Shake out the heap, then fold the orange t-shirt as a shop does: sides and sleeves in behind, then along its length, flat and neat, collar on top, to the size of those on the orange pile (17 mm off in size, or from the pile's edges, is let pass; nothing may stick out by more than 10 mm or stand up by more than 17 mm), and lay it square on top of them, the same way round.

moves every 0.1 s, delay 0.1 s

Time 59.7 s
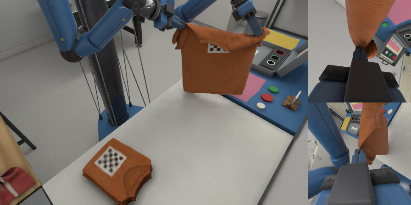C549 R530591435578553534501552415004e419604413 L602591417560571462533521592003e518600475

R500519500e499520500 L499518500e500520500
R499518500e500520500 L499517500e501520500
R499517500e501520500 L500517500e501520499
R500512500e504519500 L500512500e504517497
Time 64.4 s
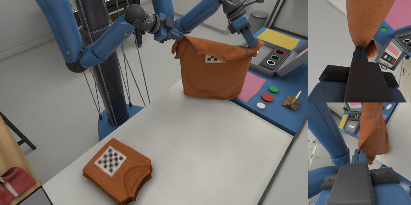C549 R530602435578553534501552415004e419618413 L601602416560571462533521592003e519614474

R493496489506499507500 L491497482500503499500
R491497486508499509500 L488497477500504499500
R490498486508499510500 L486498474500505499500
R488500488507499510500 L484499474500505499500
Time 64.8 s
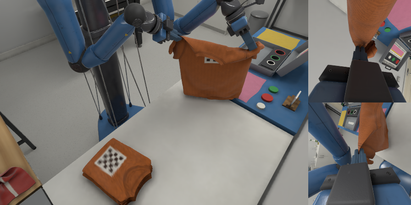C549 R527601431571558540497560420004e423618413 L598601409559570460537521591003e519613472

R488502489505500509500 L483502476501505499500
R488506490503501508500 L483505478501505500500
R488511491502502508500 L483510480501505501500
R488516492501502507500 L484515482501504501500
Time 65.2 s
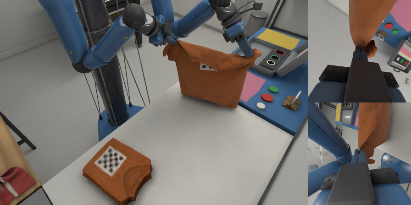C549 R523602426564563545489565425004e426618412 L592602399557570457543520588003e517613469

R489519492501502506500 L485519483501504501500
R490519493501502506500 L486519484501504501500
R490520493500502505500 L486519485501504501500
R491520493500502505500 L486520485501503501500
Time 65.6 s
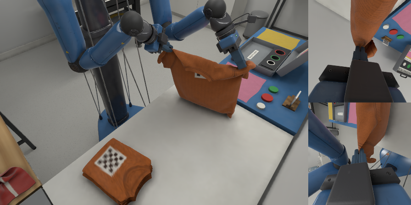C549 R517610422558569544479565427004e422618413 L584610390553572455548519586003e514614469

R490520492501502506500 L486521485501503501500
R489520492500502505500 L485520484501504501500
R489520491500502505500 L485519483501504501500
R489518491500502505500 L486518483501503501500
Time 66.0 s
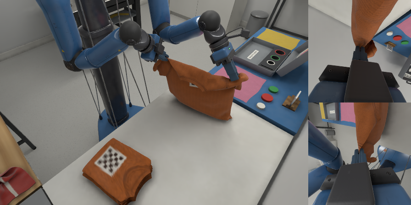C549 R513619418554573543472563428004e416617415 L578619383549574453552518583003e511614470

R489517490498502505500 L486517483500503501500
R489518488497502504500 L486517482499503501500
R489518487498501504500 L486517482499503502500
R488517486498501504500 L486517482500503502500
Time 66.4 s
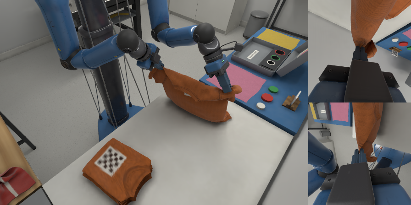C549 R509626414550577540466560427004e412617417 L572626376546575452555518581003e509614469

R488517485497502504500 L486517481500502501500
R489518485497502504500 L486518481500502501500
R489518485498502504500 L485517481499503502500
R489517485498502504500 L486516481499503502500
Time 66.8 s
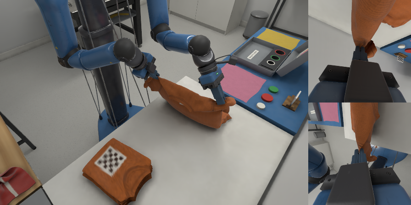C549 R503634408546581536461555426004e410616420 L566634368543575450557520579003e509613466

R488516484497502505500 L486516482500503501500
R488516483497502505500 L486517481500503501500
R488516484498501504500 L486516480499502501500
R488516484498501504500 L486515480499502501500
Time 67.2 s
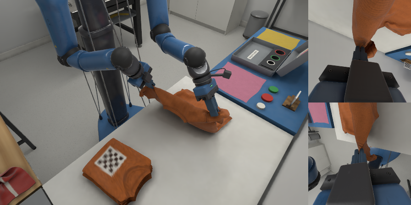C549 R498643400541585532455550426004e409616422 L559643358539576448561521577003e508612462

R487516483497501504500 L486515481500502501500
R488515482497501504500 L486514480
R488514482497501505500 L486513480499501501500
R488513481497501505500 L486514480
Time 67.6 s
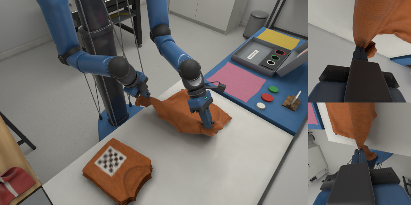C549 R492650392537589528451544425004e409616423 L553650349537577447562522575003e508610456

R487514481498501504500 L487514479499502501500
R487514480498500504500 L486514478
R487514479497500505500 L486514478
R488513479497501505500 L486513478499501501500
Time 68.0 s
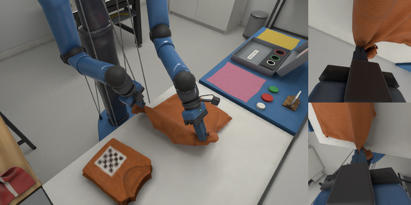C549 R487656383531592525448539424004e412616423 L547656340535576446563524574003e508607449

R488513479497501504500 L486512479499502501500
R488512480497501504500 L487511480
R491509485498500503500 L490508484
R494505491499500502500 L494504490
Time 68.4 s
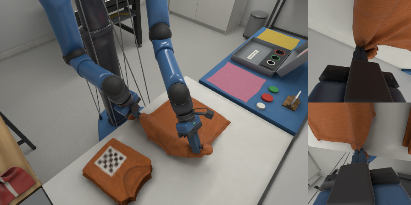C549 R482662375526594522445533423004e415617422 L542662331533576445564525573003e507601440

R497502496 L497501496
L499500500
hold
hold
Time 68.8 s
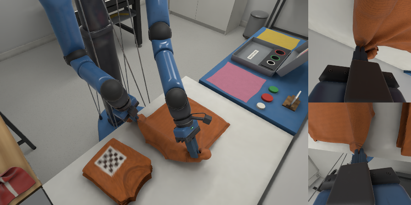C549 R480664371524595520444531423004e416617421 L540664327533576444564525573003e507599436

hold
hold
hold
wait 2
R500503500e500503500 L500502500e500504500
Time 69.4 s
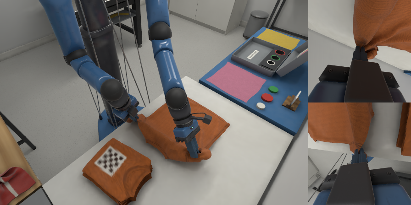C549 R480664371524595520444530423004e416617421 L540664327533576444564525573003e507599437

R500510500e500510500 L500510500e500511500
R500517500e500517500 L500517500e500518500
R500520500e500520500 L500520500e500521500
R500518500e500520500 L500518500e500521501
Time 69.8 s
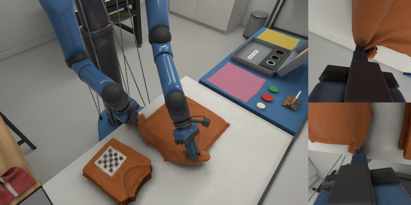C549 R480669372524595520444530423004e416621421 L540669328533576445564525573003e507603436

R500512500e500514500 L500512500e500515500
hold
hold
hold
